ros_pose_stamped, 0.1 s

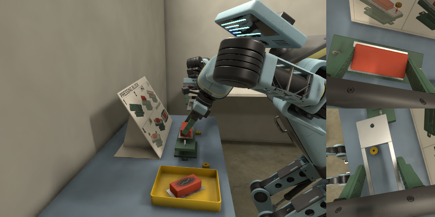R 475 -79 948, -3 51 -86, 100 5 0, 57. L 485 145 907, 52 3 -86, 6 -100 0, 89. Base. Camera 387 916 1229, 23 -93 -30, -97 -23 -3
right_pose: {position: {x: 0.4751, y: -0.0790, z: 0.9479}, orientation: {x: -0.665, y: -0.697, z: -0.183, w: 0.193}}
right_gripper: {position: 0.0571}
left_pose: {position: {x: 0.4850, y: 0.1455, z: 0.9065}, orientation: {x: -0.963, y: -0.027, z: -0.268, w: 0.007}}
left_gripper: {position: 0.0895}
base: {forward: 0.0000, left: 0.0000, turn_left: 0.000}

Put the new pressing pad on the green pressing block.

right_pose: {position: {x: 0.4747, y: -0.0791, z: 0.9490}, orientation: {x: -0.665, y: -0.697, z: -0.184, w: 0.193}}
right_gripper: {position: 0.0463}
left_pose: {position: {x: 0.4850, y: 0.1455, z: 0.8965}, orientation: {x: -0.963, y: -0.026, z: -0.268, w: 0.006}}
left_gripper: {position: 0.0805}
